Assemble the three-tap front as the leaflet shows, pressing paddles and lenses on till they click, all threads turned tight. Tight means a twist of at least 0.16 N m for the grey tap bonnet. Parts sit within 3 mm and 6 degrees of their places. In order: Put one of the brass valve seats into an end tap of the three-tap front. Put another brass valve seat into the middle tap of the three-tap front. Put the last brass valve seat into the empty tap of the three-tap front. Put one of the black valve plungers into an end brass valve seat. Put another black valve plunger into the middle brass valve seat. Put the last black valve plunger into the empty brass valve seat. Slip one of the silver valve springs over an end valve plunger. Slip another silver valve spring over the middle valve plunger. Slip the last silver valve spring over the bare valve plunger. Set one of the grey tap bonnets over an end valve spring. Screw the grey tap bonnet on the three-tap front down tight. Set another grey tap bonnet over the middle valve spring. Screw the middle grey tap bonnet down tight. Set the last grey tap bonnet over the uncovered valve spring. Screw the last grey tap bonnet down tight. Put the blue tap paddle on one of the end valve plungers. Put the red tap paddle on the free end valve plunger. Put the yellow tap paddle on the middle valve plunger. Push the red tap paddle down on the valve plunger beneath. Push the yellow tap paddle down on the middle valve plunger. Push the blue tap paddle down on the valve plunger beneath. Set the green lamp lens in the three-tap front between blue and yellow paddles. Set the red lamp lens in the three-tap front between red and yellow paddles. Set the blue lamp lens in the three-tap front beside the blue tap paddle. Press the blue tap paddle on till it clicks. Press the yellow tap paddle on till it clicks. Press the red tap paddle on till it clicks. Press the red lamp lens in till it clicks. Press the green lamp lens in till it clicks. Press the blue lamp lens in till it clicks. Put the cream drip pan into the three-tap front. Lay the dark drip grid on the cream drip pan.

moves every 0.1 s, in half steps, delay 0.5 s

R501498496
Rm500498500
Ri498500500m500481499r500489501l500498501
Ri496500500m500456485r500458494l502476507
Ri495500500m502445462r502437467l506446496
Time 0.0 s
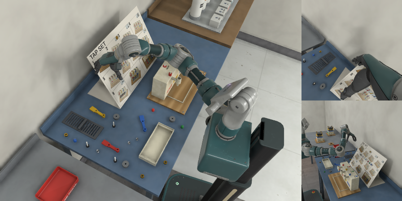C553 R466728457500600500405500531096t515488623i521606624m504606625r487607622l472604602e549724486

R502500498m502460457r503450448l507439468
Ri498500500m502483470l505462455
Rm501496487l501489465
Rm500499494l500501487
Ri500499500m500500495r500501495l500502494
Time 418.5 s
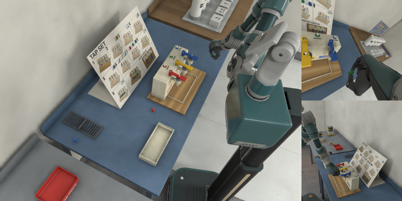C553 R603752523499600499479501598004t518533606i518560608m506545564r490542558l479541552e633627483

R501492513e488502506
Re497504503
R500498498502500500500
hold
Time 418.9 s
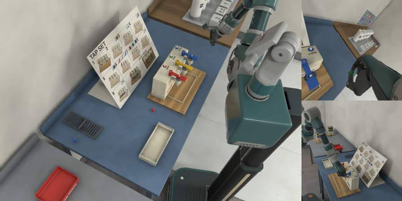C553 R602743540500600500504500600004t518533606i518560608m506545564r490542558l479541552e621622483

hold
Rt499502499 B500500501
B500500510
B500500525
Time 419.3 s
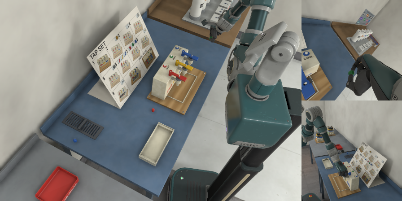C553 R602742543499600499505501600004t518533606i518560608m506545564r490542558l479541552e617621483

B500500543
B501500557
B501500566
B501500568
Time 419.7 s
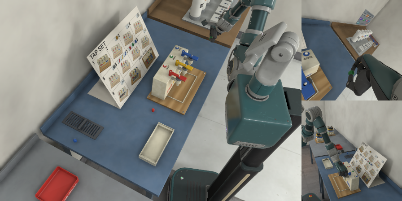C553 R602742543499600500505500600004t518533606i518560608m506545564r490542558l479541552e617621483

B500500565
B500500556
B500500543
B500500526
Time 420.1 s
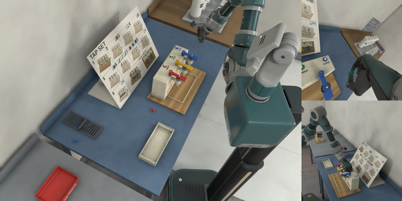C553 R581742541499600500492500600004t517533606i518560608m506545564r490542558l479541552e607621483

B500500510
hold
hold
hold
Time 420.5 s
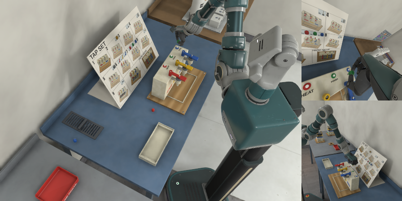C553 R552742532500600500474500596004t517533606i518560608m506545564r490542558l479541552e587621481

hold
R500512498
R500528498500498500500
R500544498
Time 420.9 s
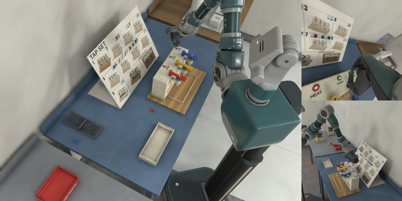C553 R548742531499600500471500596004t517533606i518560608m506545564r490542558l479541552e583621479

R500554498
R501560496
R501558496
R500546498
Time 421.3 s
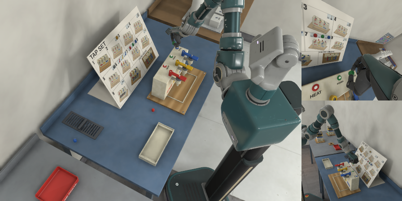C553 R548745531499600499470500595004t517533606i518560608m506545564r490542558l479541552e584624482

R501532496
R501516496e489518512
hold
hold
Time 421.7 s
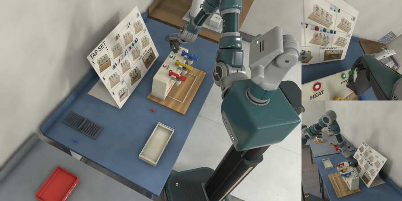C553 R548756531499600499470501595004t517533606i518560608m506545564r490542558l479541552e585631489

hold
R498504498
R498508498
R498510498
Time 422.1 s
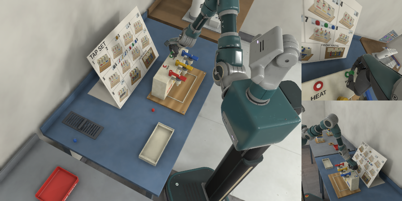C553 R548761531499600500470500595004t517533606i518560608m506545564r490542558l479541552e585637493

R498510498
R500510498
R500510498
R500510498
